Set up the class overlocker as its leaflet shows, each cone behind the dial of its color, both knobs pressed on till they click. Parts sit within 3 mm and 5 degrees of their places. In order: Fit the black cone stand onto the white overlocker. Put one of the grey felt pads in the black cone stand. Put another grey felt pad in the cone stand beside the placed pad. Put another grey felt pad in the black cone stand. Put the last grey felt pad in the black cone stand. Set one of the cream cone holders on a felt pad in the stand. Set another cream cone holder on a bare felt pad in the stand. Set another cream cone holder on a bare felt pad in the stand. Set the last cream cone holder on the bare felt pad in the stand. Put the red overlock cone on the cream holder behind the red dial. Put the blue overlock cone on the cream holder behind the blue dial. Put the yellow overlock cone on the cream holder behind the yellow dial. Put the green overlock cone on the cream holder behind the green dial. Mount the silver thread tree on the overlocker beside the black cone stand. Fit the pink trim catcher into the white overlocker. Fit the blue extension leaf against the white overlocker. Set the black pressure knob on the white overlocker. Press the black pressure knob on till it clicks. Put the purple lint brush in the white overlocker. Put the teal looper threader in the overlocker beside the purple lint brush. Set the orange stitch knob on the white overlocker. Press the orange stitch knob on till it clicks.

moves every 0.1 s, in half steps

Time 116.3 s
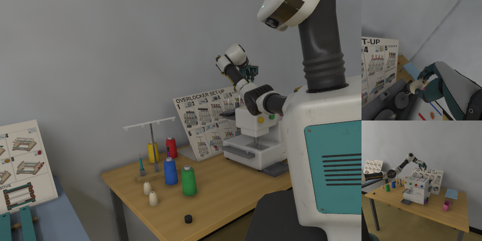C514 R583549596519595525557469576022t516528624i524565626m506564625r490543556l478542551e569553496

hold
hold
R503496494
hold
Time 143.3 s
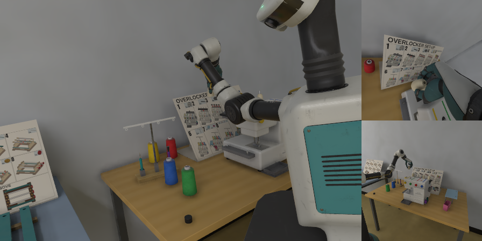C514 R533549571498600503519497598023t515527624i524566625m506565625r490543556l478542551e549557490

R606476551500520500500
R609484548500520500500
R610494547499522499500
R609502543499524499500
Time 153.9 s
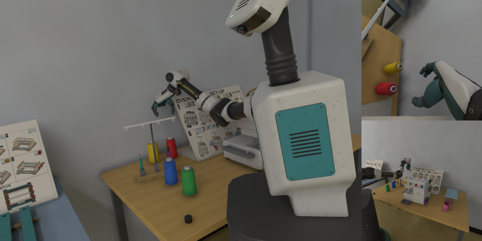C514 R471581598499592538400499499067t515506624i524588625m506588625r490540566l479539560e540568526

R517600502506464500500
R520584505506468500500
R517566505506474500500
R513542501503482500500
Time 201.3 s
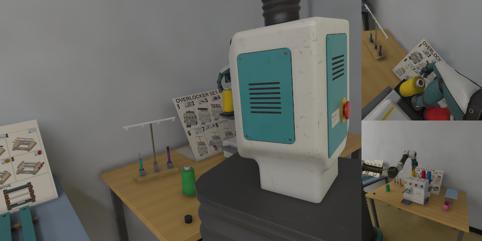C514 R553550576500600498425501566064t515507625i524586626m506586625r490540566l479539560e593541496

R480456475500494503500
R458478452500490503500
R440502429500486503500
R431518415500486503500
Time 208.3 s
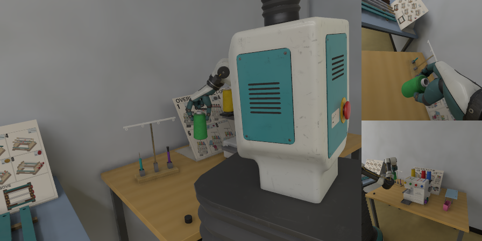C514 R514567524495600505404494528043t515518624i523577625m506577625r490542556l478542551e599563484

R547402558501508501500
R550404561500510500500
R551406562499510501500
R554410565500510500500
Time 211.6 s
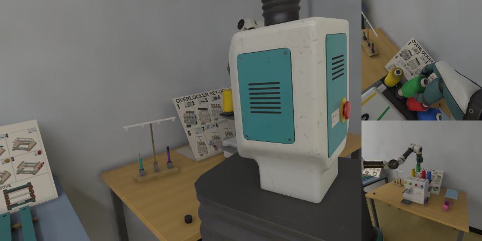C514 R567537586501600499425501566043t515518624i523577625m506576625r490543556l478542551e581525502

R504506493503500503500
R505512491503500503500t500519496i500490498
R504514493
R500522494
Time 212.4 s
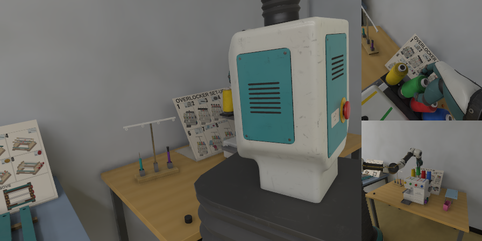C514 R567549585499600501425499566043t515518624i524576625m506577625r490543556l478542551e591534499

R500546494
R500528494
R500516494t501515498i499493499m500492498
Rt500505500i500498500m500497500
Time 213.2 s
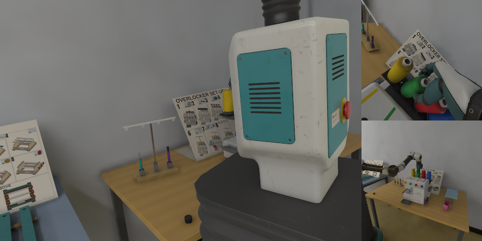C514 R568556585499600501425499566049t515515624i524579625m506579625r490543556l478542551e595538497

Rt500492500i500507500m500507500r500499503l500499503
Rr500498507l501498506
Rr500499504l500499503
Rl500500503
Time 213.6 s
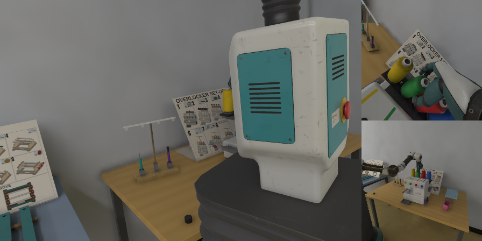C514 R568556585499600501425499566064t515507624i524586625m506586625r490541562l478540556e595538497

Rr500500502l500500502
Rr500500502
hold
Rr500500502l501500501
Rr500500502
Rl500500501
R500484494l500499501
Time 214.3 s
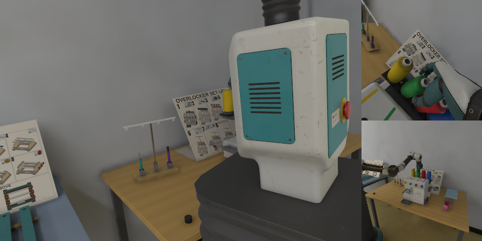C514 R568556585499600501425499566064t515507624i524586625m506586625r490540566l479540559e595538497

R500466494
R497446492t500512500i499488500m501488500
R490440488499502501500
R470442474497502503500t500511500i500488500m500488500
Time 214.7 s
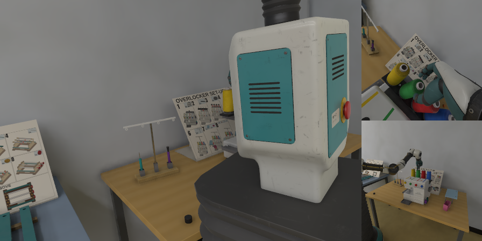C514 R566547584498600500425499567044t515517625i523576625m507576625r490540566l479539560e592535498

R442456456496504504500t500510500i500495500
R417470443497506503500t500508500i500495500m500495500
R398482439497506503500t500503500i500495500m500495500
R390490442497506503500i500499500m500499500
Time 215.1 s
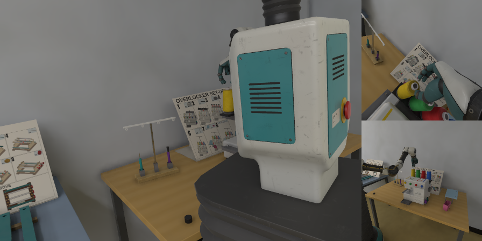C514 R550542574496600499428498569031t515524625i524569625m506570625r490540566l479539560e591539498

R387498448499508501500t501505499i500497500m500496499r500500499l500500499
R386504452499508501500t501500500i500499500m500499500r499500500l501500500
R384508456500508500500t501506499i500497499m500496499r500500499l500500499
R384510459500508500500t500499500i500499500m500501500r500500501l500500501
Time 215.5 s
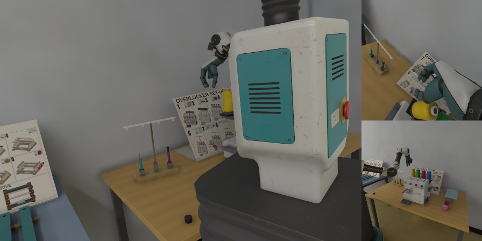C514 R527544566496600498432498573026t516527624i524567625m506567625r490540565l479539559e576547497

R384514459499510499500m500500501
R383518460499510499500i500501501m500501501
R383520463499512499500
R386522466501512499500
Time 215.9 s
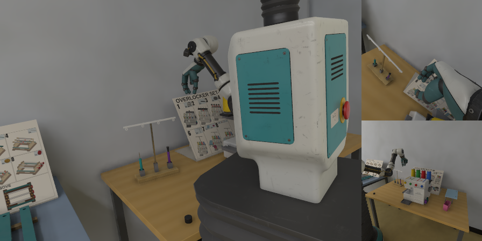C514 R504548559496600497438500578028t515525624i524568626m506568626r490540566l478539560e552553491

R385526467501512499500
R385528470501514499500
R386528472501516499500
R385532473501516499500
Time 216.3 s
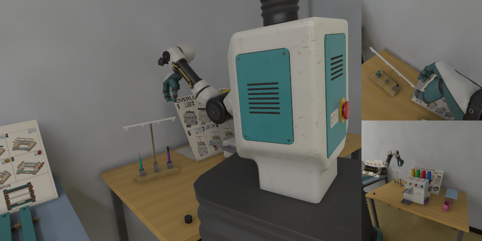C514 R481554554497600498445500584028t515525624i524568626m506568626r490540566l478539560e532553482

R386534475501516499500
R393534476503518497500
R405530478503518497500
R427522483503516497500
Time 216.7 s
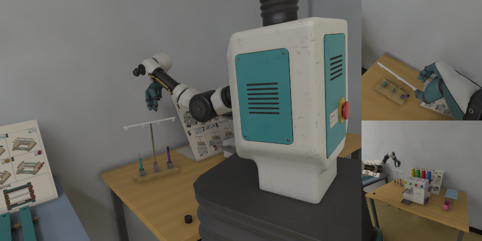C514 R461561550499600499456500590028t515525624i524568626m506568626r490540566l478539560e517548472

R457512490503512497500
R483504495
R496500496
R500496497501502501500
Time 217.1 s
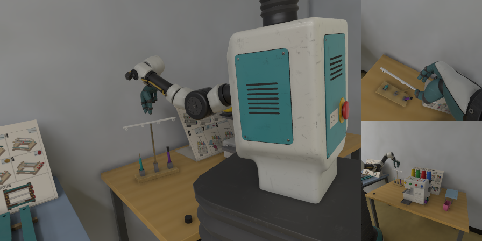C514 R457563550500600500459500591028t515525624i524568626m506568626r490540566l478539560e514545470

hold
hold
R500496497
hold
R501506499
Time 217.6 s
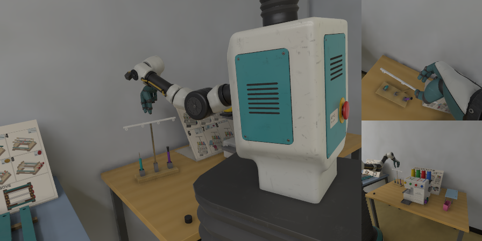C514 R457563550500600500460500592028t515525624i524568626m506568626r490540566l478539560e514545470

R501524499499500499500
R501544499t500504500i500494499m500494499
R500556497
R500550497t500504501i500495500m500495500
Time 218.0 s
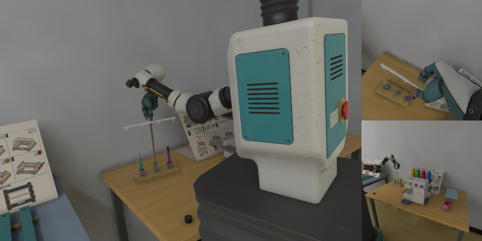C514 R457572550500600499460501592020t515528624i524563625m506563625r490540566l478539560e515548469

R500532497t500499500i500501500m500500501
R500512497t500504499i500498500m500498500r500500499l501500499
R501502496t500501500i500499500m500499500r500500499
Rt500505499i500497500m500497499
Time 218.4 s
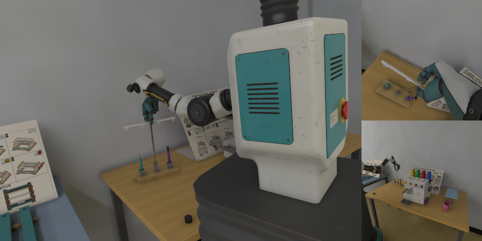C514 R457575550500600500460501592017t515530624i524562625m506562625r490540566l479539559e515550469

Rt500508498i499496499m500496498r500500497l500500498
Rt500504500i500495500m500495500r500500501l500500501
Rr500500501l500500501
Rt500500501i501497500m500497501
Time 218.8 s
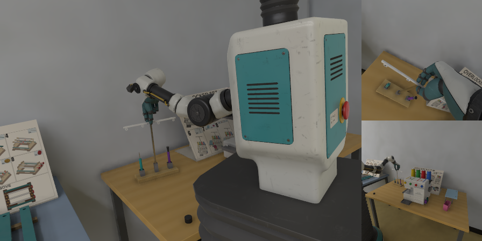C514 R457575550500600500460501592007t515535624i524557625m506557625r490540566l479539560e515551469

Rt500502501i500495500m500495500
Rt500503500i500495500m500495500
Rt500504500m500495500
Rt500502499i500499499m500499499
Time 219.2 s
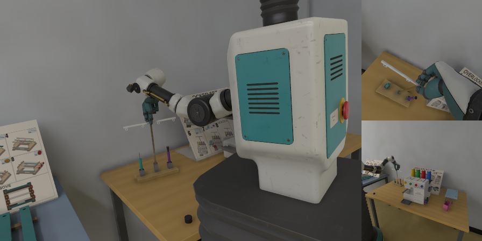C514 R457575550500600500460501592003t515536625i524553626m506553626r490540566l479539560e515551469

Rt500507498i499498499m500498498r500500498l500501498
Rt501510497m500497498r500500497l501500497
Rt501509497i499497499
Ri499496498m499496498r500500497l501500497
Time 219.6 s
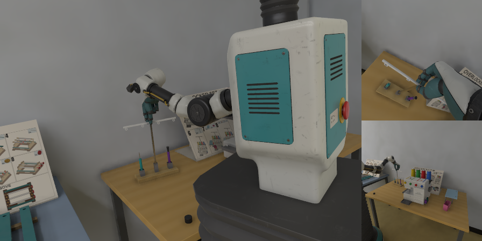C514 R457575550500600500460501592001t515538624i524554625m507554625r490540563l479539557e515551469

Ri499495498m499495498r500500497
Rl500500498
Rr500500497l500500498
hold
Ri499496499m500496498r500500497l500501498
hold
R501494499
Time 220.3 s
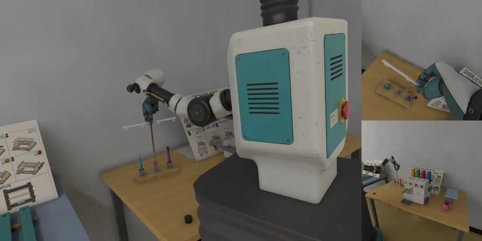C514 R457575550500600500460501592001t515537624i524553625m506553625r491540558l479540553e515551469

Rr499501499l500501498
hold
hold
R501478499r500501499l500501499
R500456497
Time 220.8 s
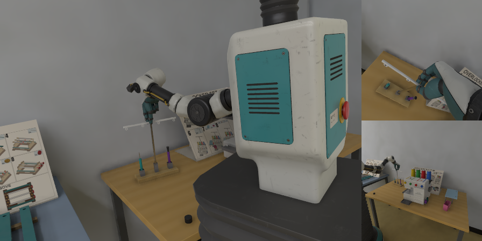C514 R457575550500600499460501592001t515537624i524553625m506553625r490541557l478541551e515550469

R500424497501498501500
R498404490502494504500t500509498r500502499
R491392480503490508500
R485390469506486511500
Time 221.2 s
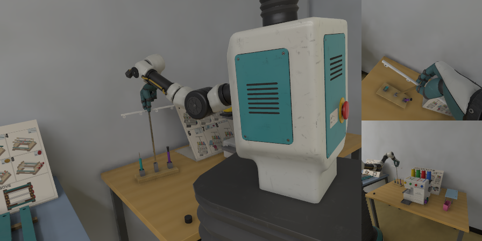C514 R456558549498600501457498590001t515537624i524553625m506553625r490543556l478542551e514544470

R481396462507486510500
R482408461506488508500
R485430469506492506500
R492454479504494504500
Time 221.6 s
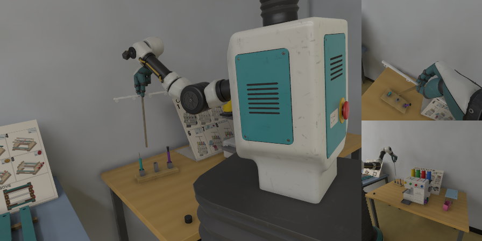C514 R453541543491599505450491586001t515537625i524553626m506553625r490543556l478542551e511540469

R498478490
R500490494501498501500
hold
hold
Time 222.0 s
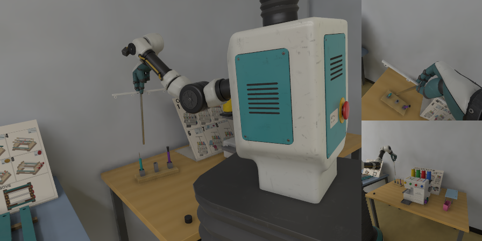C514 R452538542490599506449490585001t515537625i524554626m506553625r490543556l478542551e510539469

hold
B500499500
B499496500
B497491500
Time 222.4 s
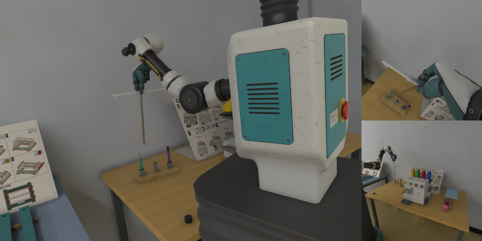C514 R452538542490599506449490585001t515537625i524554626m506553625r490543556l478542551e511539469

B496486500
B495481500
B494476500
B492471500
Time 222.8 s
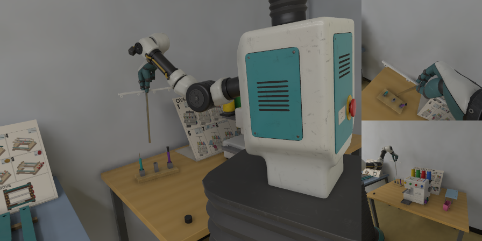C514 R459538546490599506449490585001t515537625i524554626m506553625r490543556l478542551e517540473

B491468500
B490464501
B489460501
B489457500
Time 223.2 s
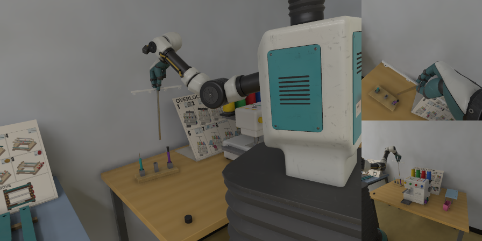C514 R471538555490599506448490585001t515537625i524554626m506553625r490543556l478542551e530539481

B488454500
B487451500
B486448501
B485446500
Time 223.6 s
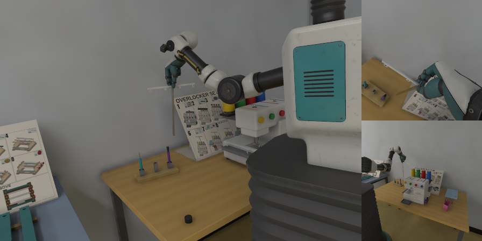C514 R488538566490599506448490585001t515537625i524554626m506553625r490543556l478542551e547539493

B485445500
B485445500
B485443501
B485443501
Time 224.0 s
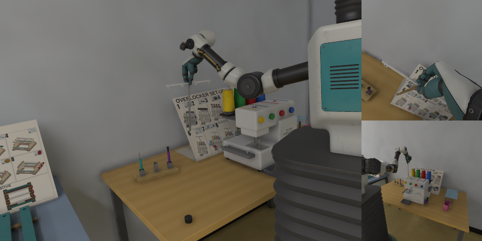C514 R508538579490599506448490585001t515537625i524554626m506553625r490543556l478542551e567539506

B485444500
B485446500
B485447500
B486448501
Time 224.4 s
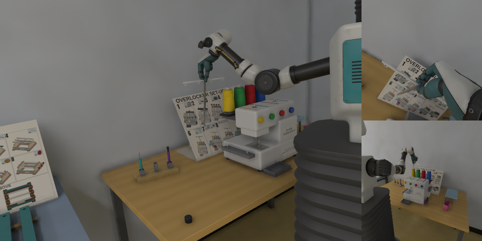C514 R528538592490599506448490585001t515537625i524554626m506553625r490543556l478542551e586539519

B487450501
R500496497 B487452500
B488455500
B489459500
